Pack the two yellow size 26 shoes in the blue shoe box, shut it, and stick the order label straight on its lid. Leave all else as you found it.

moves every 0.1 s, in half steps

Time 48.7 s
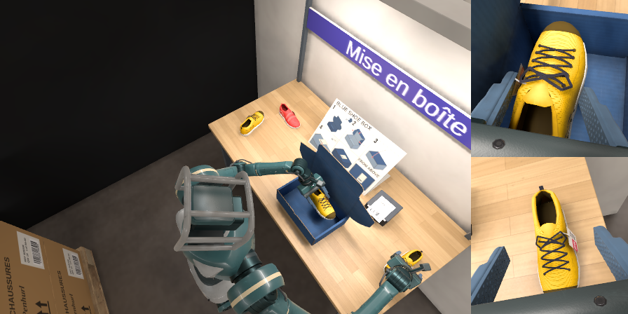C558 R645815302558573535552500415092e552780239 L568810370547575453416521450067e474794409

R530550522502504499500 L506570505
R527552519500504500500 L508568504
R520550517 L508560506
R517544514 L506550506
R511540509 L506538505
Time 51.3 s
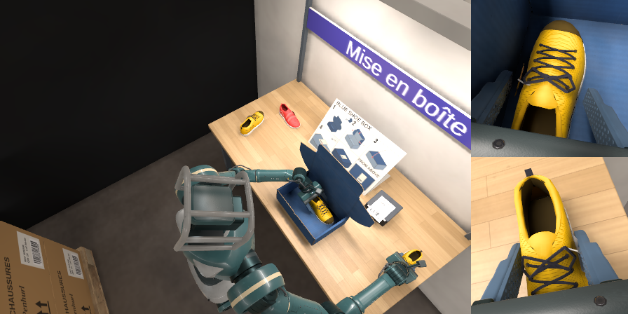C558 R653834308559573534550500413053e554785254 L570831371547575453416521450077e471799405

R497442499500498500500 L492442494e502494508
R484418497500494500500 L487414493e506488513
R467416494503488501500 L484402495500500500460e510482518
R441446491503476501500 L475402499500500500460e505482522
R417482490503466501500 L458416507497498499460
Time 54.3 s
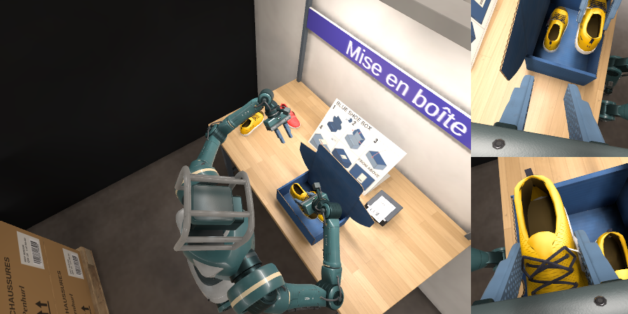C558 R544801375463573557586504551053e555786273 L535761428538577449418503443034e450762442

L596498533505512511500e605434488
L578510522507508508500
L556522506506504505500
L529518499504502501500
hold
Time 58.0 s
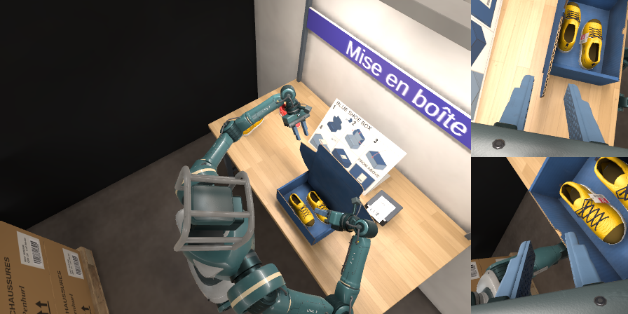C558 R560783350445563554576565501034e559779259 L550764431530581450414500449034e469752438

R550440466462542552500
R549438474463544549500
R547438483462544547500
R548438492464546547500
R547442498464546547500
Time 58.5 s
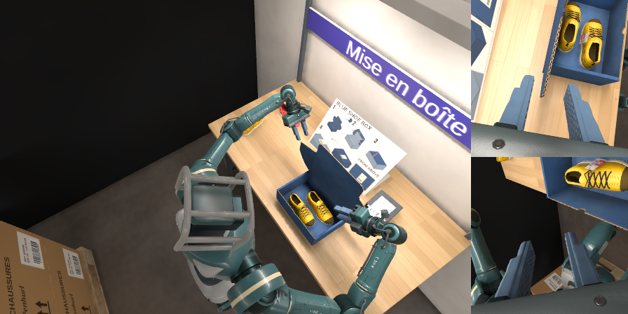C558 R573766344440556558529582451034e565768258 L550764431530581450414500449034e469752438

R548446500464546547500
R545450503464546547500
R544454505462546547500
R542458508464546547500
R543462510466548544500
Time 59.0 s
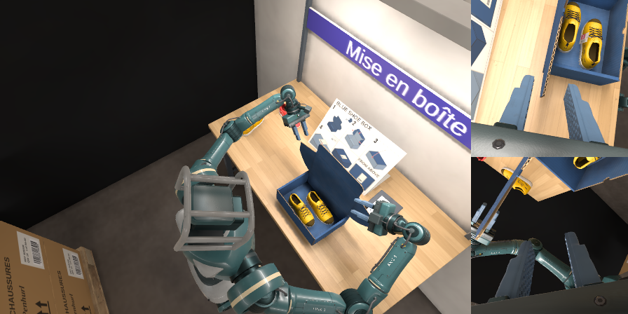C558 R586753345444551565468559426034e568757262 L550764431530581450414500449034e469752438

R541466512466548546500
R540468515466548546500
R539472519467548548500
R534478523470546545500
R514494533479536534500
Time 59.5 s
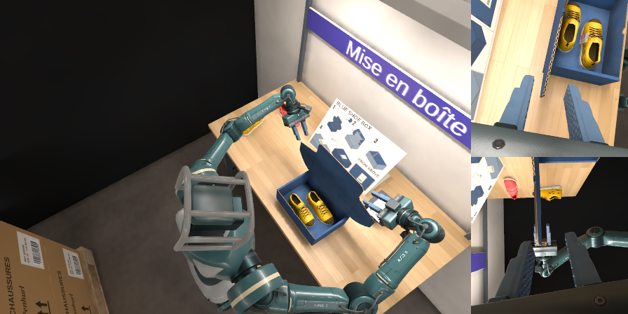C558 R597745349453550573420511441034e570748266 L550764431530581450414500449034e469752438

R497508539488522521500
R493512525495510510500e500514513
R499504509
R500500500
hold
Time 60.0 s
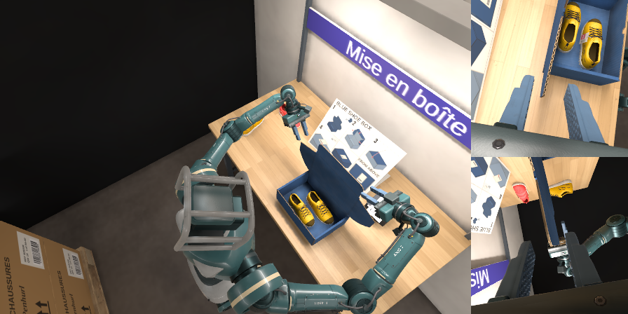C558 R597746355456550575414500449034e570750268 L550764431530581450414500449034e469752438

R498500501
R495508510
R489516520
R484522530
R482526535
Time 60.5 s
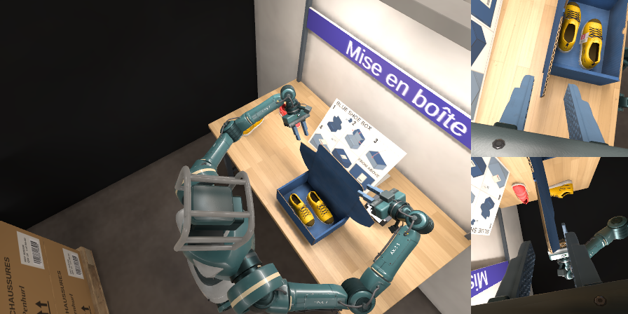C558 R594749359456550575414500449034e570752269 L550764431530581450414500449034e469752438

R483524533
R485522528
R488516523500502500500
R491512518
R495506510
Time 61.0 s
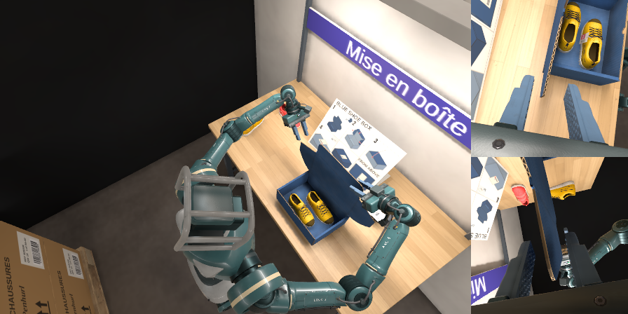C558 R591754366456550575414500449034e569755271 L550764431530581450414500449034e469752438

hold
hold
R499500498500500500466
hold
hold
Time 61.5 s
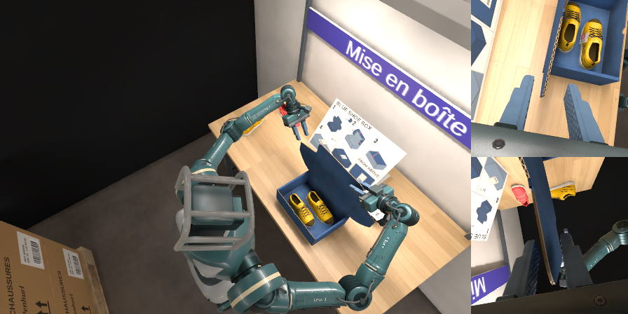C558 R590755366456550575414500449020e569755271 L550764431530581450414500449034e469752438

hold
hold
hold
hold
hold
R487502491510500484500
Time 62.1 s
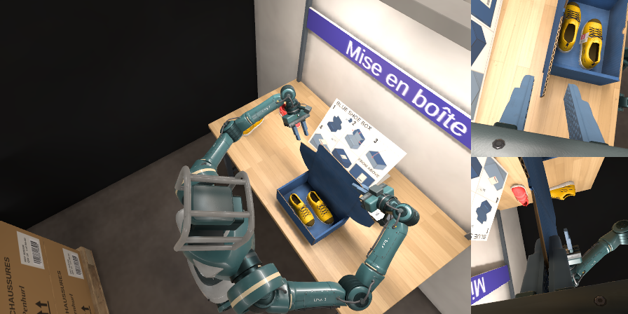C558 R590755366456550575414500449002e569755271 L550764431530581450414500449034e469752438

R471504482519500467500
R456510474529500451500
R449516470534500441500
R454520472537500438500
R464524480537500436500
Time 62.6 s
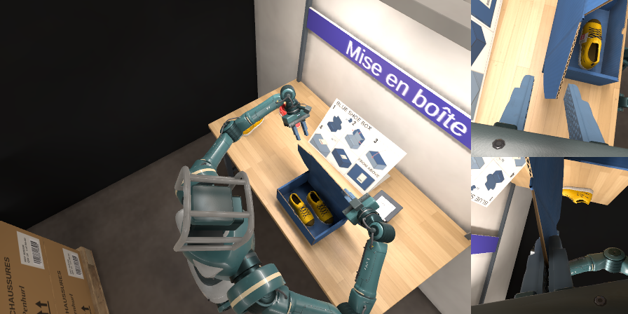C558 R579756360478543588426551457002e564765250 L550764431530581450414500449034e469752438

R475528487539500436500
R482530491537498436500
R487532491537498438500
R490534495537498438500
R493534498536498441500e443574491
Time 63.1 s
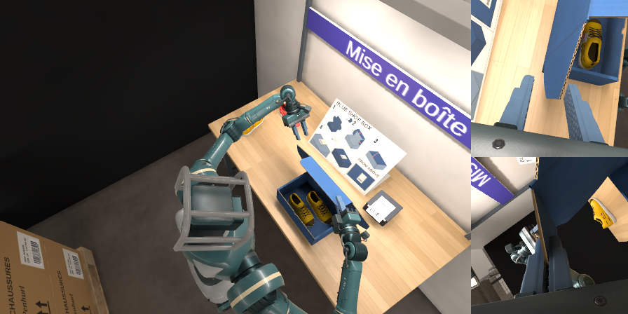C558 R574763356497516599473595484002e551778235 L550764431530581450414500449034e469752438

R496534499537498443500e433594514
R501534502535498443500e425602536
R505534503535500443500
R509534503535502443500
R512534505537502443500
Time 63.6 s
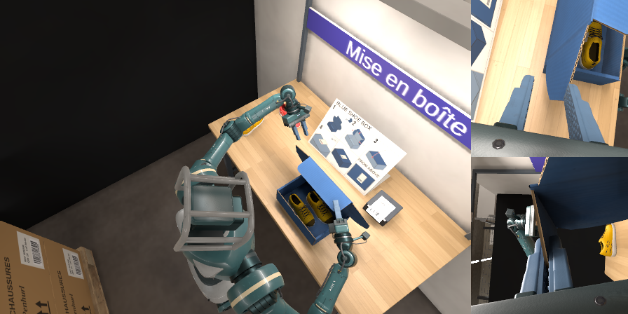C558 R573770356495484599528594516002e532803246 L550764431530581450414500449034e469752438

R517532507538502440500
R519530509538504440500
R519526509534504448500
R517522507527504458500
R514516504518504476500
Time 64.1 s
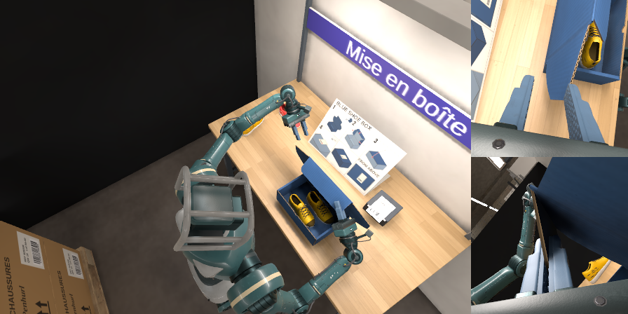C558 R577776359480460589570558542002e527810268 L550764432530581450414500449034e469752438

hold
hold
R494496495501502502540
R487482491501500502540
R481468487501500502540
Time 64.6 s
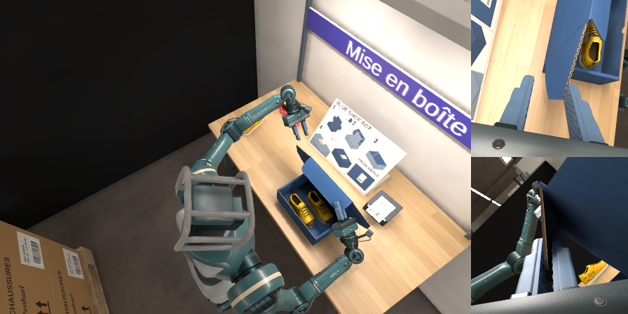C558 R576774358479458588573554543012e526810268 L550764431530581450414500449034e469752438

R482466483501500502540
R494468475501500502540
R509474468500500500532
R516482464
R519486459
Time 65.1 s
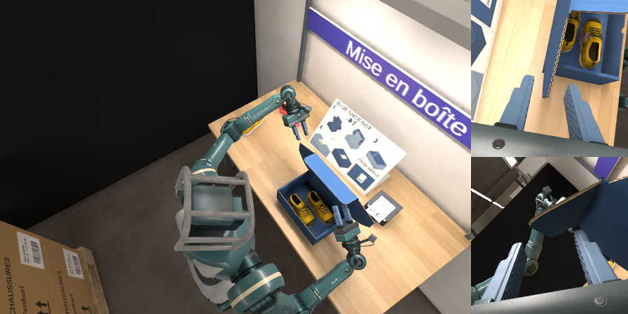C558 R576767351479458588572554543057e527809262 L550764431530581450414500449034e469752438

R521492458
R524496457497500499472e508494485
R541492450489500491500e532478473
R555482449477500480500
R557474474461498468500
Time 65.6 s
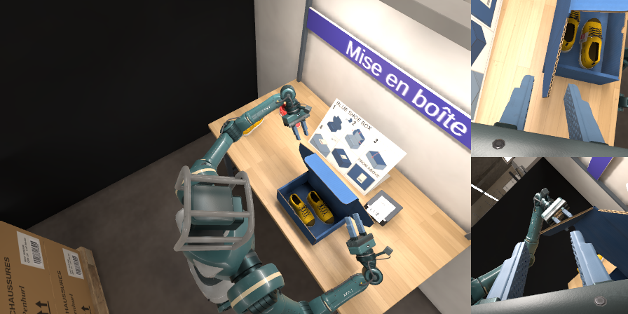C558 R586764338476468592576552538041e535803255 L550764431530581450414500449034e469752438

R547474504450498459500
R543480518448494455500
R545490517450490453500
R544504514452488452500
R540512508452484452500
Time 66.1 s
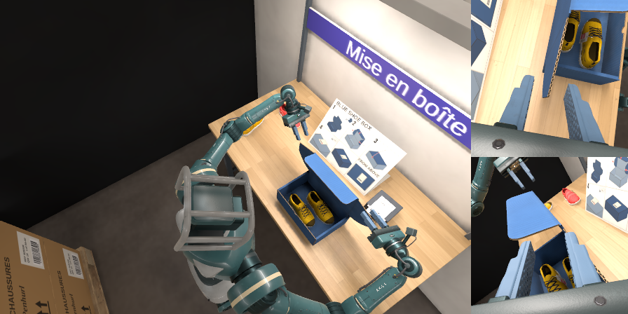C558 R598760340467525591592530525034e559778254 L550764431530581450414500449034e469752438

R534516500454478452500
R528516489455474451500
R521516481456470453500
R514516477459468456500
R505524490468474466500
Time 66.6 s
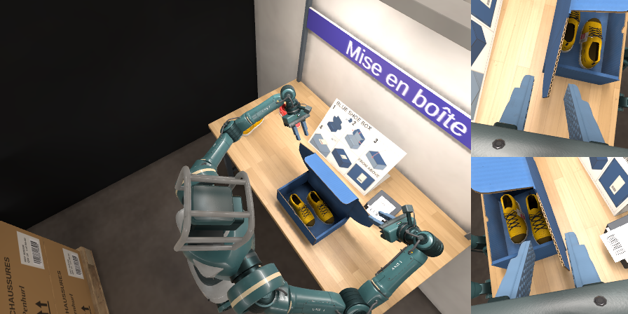C558 R605765337469572561590502543034e568758263 L550764431530581450414500449034e469752438

R497532503480482477500e507482508
R495524506491492490500e502494499
R498508501497498497500e501496497
R500500500
hold
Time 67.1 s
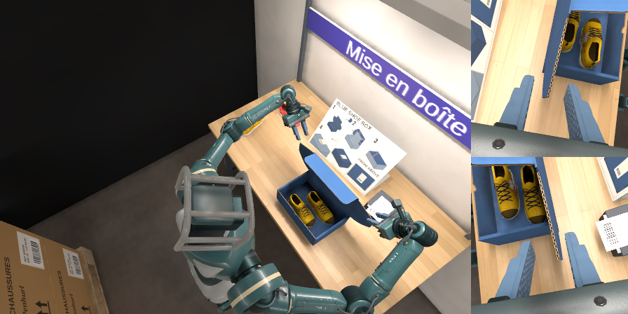C558 R605769337472581551586497551034e569755263 L550764431530581450414500449034e469752438

R501502502 L500504500
R500512508 L501514491499502498500
R500524515500498500500 L505528482501502497500
R497530518 L508544472501502497500
R493532519500498500500 L511550469501502497500
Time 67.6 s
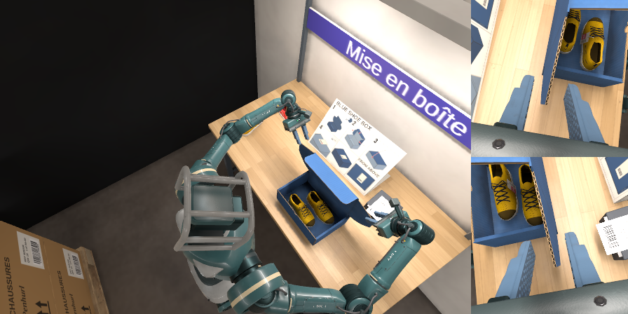C558 R605773340471581551585497552034e569757265 L551770428531581450414502450034e468756438

R491530518 L512546471
R490526516 L512538477
R492520515 L512528484
R493514511 L510520486
R497508505 L506512492
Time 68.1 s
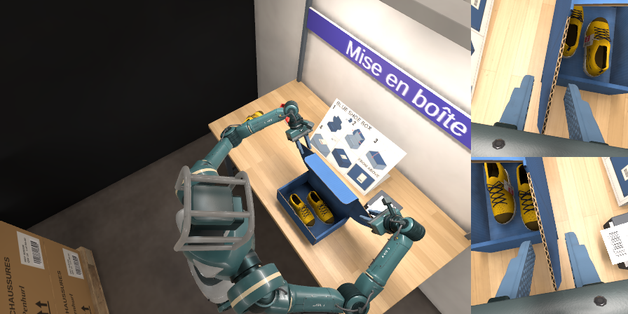C558 R602780344471581551585497553034e568761266 L554779422531581450413503450034e468761436

hold
R500500500
R500500500500500500466 L500500500500500500466
R500500500
hold
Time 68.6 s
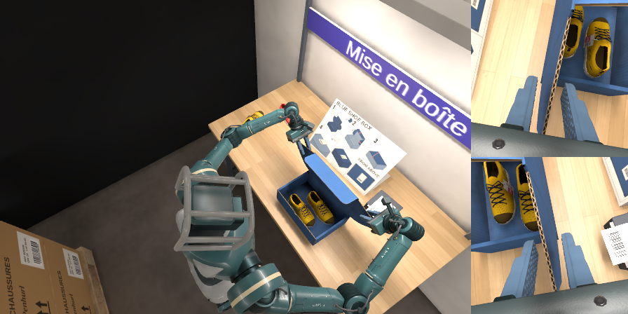C558 R602780344471581551585497552023e568761266 L554780422531581450413503450023e468762436

hold
hold
hold
hold
hold
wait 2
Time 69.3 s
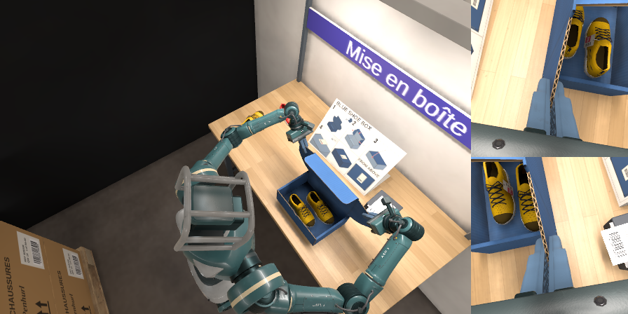C558 R602780344471581551585497552002e568761266 L554780422531581450413503450002e468762436

R495500497500510500500 L495500497499492498500
R490500495502520499500 L489500493499480498500
R485500492502530499500 L486500490499472496500
R483500493503534501500 L486500488499466496500
R481502493503536501500 L486500488499462496500
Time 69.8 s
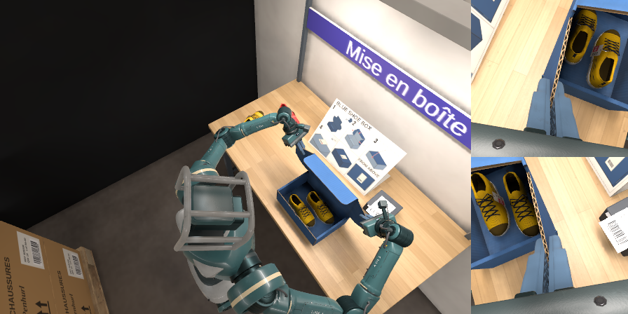C558 R599780342485580558595495531002e565765257 L551780420544580460428505431002e460765438

R481502493503538501500 L485500486499462496500
R481502493503538501500 L487500485499462496500
R482502495503538501500 L489500485499462496500
R480502498503538501500 L491500484499462496500
R481502500503538501500 L491500484499462496500
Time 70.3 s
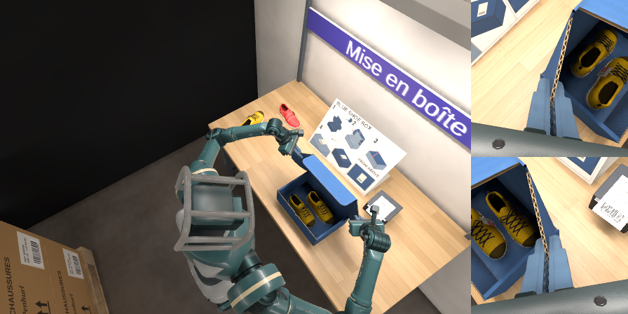C558 R594781341508578562600494495002e561768246 L548780415558579478457506410002e450767440

R481502500503538501500 L491502484497462497500
R482504502503538501500 L493502483497464497500
R484504501504538501500e491518499 L495502483499462496500
R486504502504538501500e495514504 L497502482498462494500
R487502504504538501500e499512511 L497502484498462494500
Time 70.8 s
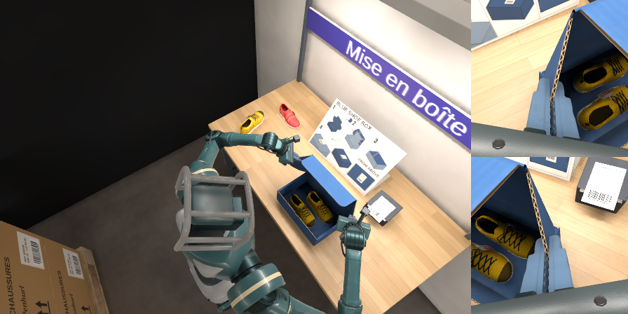C558 R589781342530575558592494460002e559772243 L546781411565576499492506400002e448770439

R485502505504536505510 L497500484497464497510
R478506503505528515505 L493504479488472502505
R470510503504516526507 L491508469476482505500
R468512504506508534500 L489512470469488508497
R471510503507504537504 L489510472466492511500
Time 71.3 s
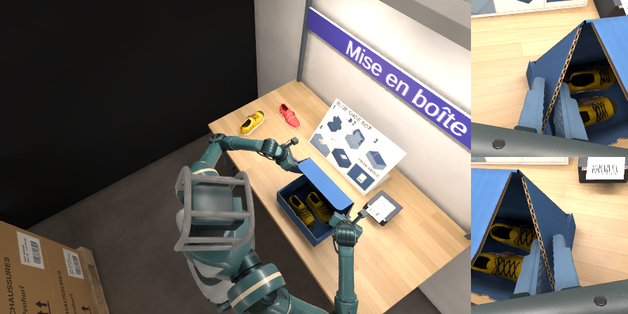C558 R582783343526579556581513444014e559775246 L544783405561579499514488402013e452773437

R474508504509502537500 L490510474463496509500
R476508505513502536503 L492508475461498504510
R478508505515502535500 L493510477459500502504
R480504504517502535504 L495506478459498502500
R480506504516508533500 L496506480463494501500
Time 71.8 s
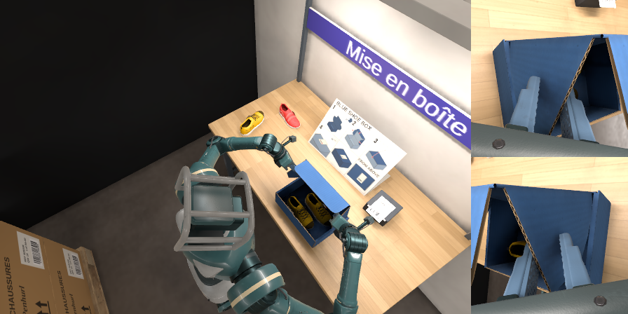C558 R577784343502575566570546445024e556778245 L542784399559576474518456412023e448777436

R481506506518512530500 L495510478462490499500
R481506508523512526500 L495510478460488493500e463536482
R481508506527512525500 L493512479460488487500
R477518499528508516497 L487522477467492483497
R470530492527504506500 L478534475476496478500
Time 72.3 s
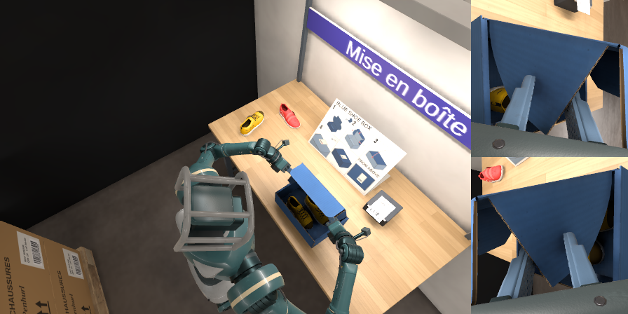C558 R570787344497560580556567451032e548785238 L540787393569562463519435426033e439785432

R469542487522500495500 L472546477487500477500
R470552484517498488500 L471556480496504480500
R476558482515494487500 L471564486501508483500
R482556483512490486500 L473560487505512484500
R487550485508490485500 L479552492506512486500
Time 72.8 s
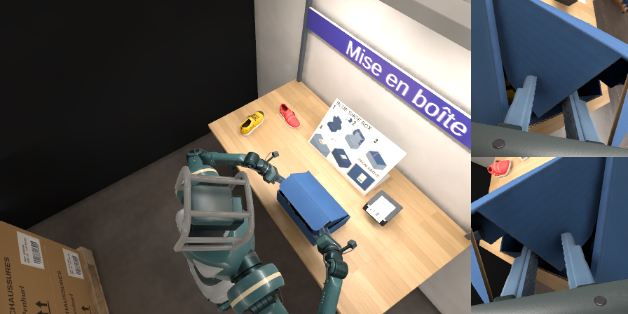C558 R563802339500551586567564462027e534789226 L532801389577552463505437422029e420789426

R493538490505492488500 L484542497505510490500
R496522495 L491528499503506495500
R499508498502498499500
L499504498497502499508
hold
hold
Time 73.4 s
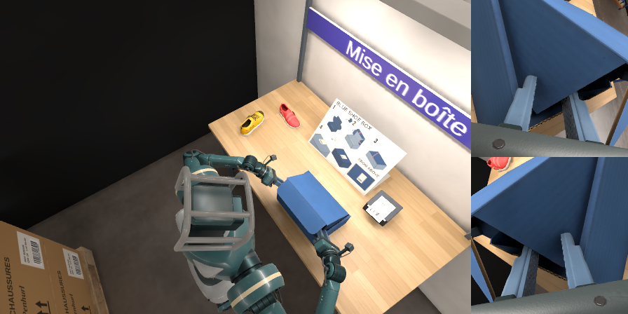C558 R562806338500550587571561465026e530790223 L531805388578550462500440420029e416789425

R501500502500500500500
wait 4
L474488512498502501521
L449470526498502501540
R500500500 L432448536499506498540
L433442535504510501540
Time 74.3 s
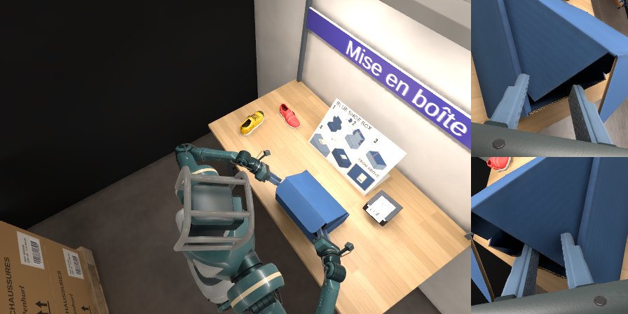C558 R562805338500550587571561465026e530790223 L521799393577550461500439421049e406776430

L476450518509518503539e491446524
L522464497512524505500e552536507
L543472491514528504500e586570501
L545474490516528505500e601562500
L553472482521532506500e623544506
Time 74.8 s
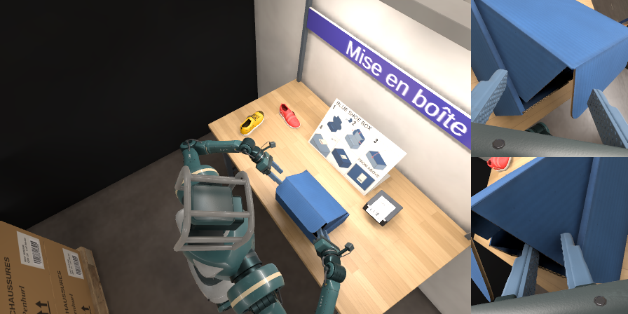C558 R562805338500550587571561465026e530790223 L525788394565558452484448416088e419779433

L561470473525538505500
L563470462529542506500
L551472436535542504500
L541478410540542500500
L537488396539544498500
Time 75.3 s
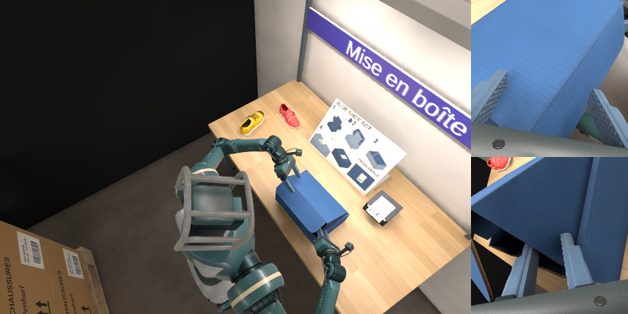C558 R562805338500550587571561465026e530790223 L539781379543576450451473417088e458778433

L541498397537548497500
L553506402532554496500
L559514413528554496500
L546530438520538496500
L525540467510522497500
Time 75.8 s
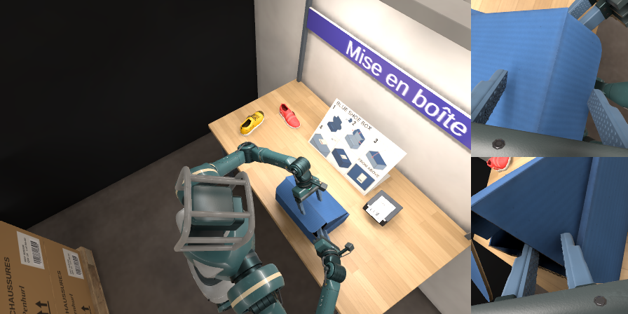C558 R562805338500550587571561465026e530790223 L552784354524588459418496443088e487770419

L509528489504510499500
hold
hold
hold
hold
R499486477500500500524
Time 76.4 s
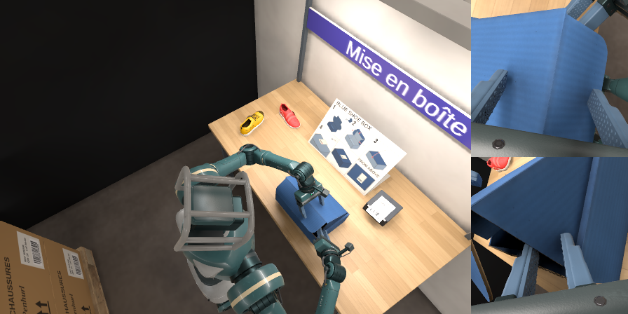C558 R562805338500550587571561465026e530790223 L553788353523588459416497446088e488771418

R499472450500500500490
R498460427e478442436
R503456428e475442441
R527474471496496499500e510480493
R555500523492492500500e551520551
